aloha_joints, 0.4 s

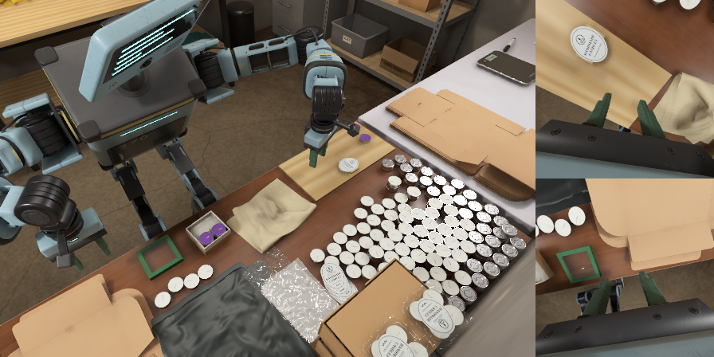R joints 150 58 -96 117 -73 97 -122, 464 -275 121, 0 0 -100, 1 -100 0, 50. L joints 150 64 -105 105 101 -93 59, 512 365 79, -1 0 -100, 33 -95 0, 46. Torso joints 225. Base. Camera 988 -159 789, -53 38 -76, 60 80 -2
[2.613, 1.118, -1.829, 1.827, 1.759, -1.615, 1.024, 0.42, 2.619, 1.015, -1.668, 2.036, -1.283, 1.694, -2.123, 0.46, 0.225, 0.000, 0.000, 0.000]

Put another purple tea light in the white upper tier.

[2.623, 1.284, -1.836, 1.645, 1.695, -1.680, 0.706, 0.42, 2.618, 1.015, -1.668, 2.036, -1.284, 1.693, -2.123, 0.46, 0.226, 0.000, 0.000, 0.000]
